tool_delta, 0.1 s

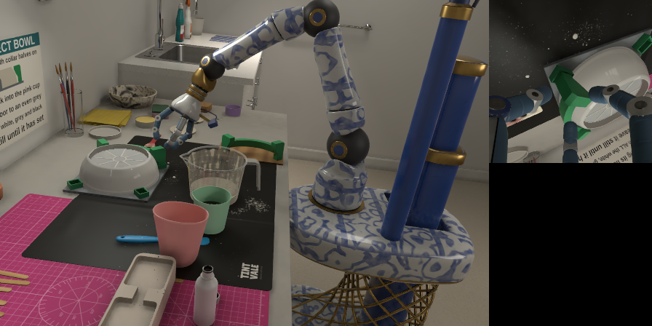R -179 461 1118, -45 85 -28, -60 -52 -61, 49, tips 0 -33 146, 28 16 146, -28 16 147. Base. Camera 549, 4 41 91, 99 -10 0

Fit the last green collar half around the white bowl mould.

R496518470502499508492t500505499i495497499m506497499 B500500500
